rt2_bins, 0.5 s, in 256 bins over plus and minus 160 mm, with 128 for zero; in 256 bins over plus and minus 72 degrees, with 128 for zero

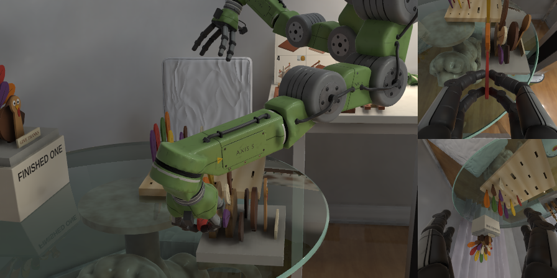R 540 -439 331, 40 39 -83, -69 72 0, 126, tips 18 -74 147, 18 74 147, -18 74 147, -18 -74 147. L 449 380 141, 0 -69 -72, -100 1 -1, 0, tips 18 7 146, 18 -9 146, -18 -9 146, -18 8 146. Base. Camera 267 1365 651, 15 -93 -32, -99 -15 -3

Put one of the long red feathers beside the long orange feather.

0 128 128 128 128 128 128 0 128 128 128 128 128 128 128 128 128 128 128 128 128 125 126 128 128 128 255 128 128 129 128 128 128 128 128 128 128 128 128 128 128 128
